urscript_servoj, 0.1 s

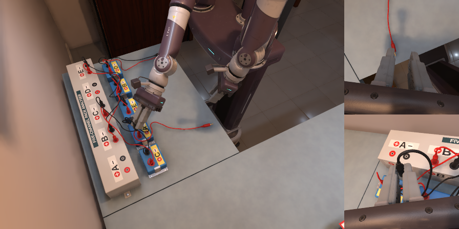R joints -46 32 62 33 -83 12 -81, 548 248 195, 68 41 -60, 45 -89 -10, 11. L joints 41 -6 27 147 73 20 36, 247 257 197, 28 -18 -94, -54 -84 0, 25. Torso joints 790. Base. Camera 614 655 870, -24 -49 -84, -90 43 0
servoj([-0.7984, 0.5611, 1.0751, 0.5675, -1.4473, 0.2051, -1.4184]) # right
rq_move(225) # right
servoj([0.7112, -0.1070, 0.4784, 2.5620, 1.2699, 0.3420, 0.6213]) # left
rq_move(187) # left
set_torso([0.790])
set_base([0.000, 0.000, 0.0000])

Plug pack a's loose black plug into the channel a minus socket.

servoj([-0.8340, 0.6578, 1.0468, 0.4886, -1.4815, 0.3232, -1.4111]) # right
rq_move(255) # right
servoj([0.7113, -0.1031, 0.4681, 2.5668, 1.2613, 0.3438, 0.6296]) # left
set_torso([0.789])
set_base([0.000, 0.000, -0.0001])
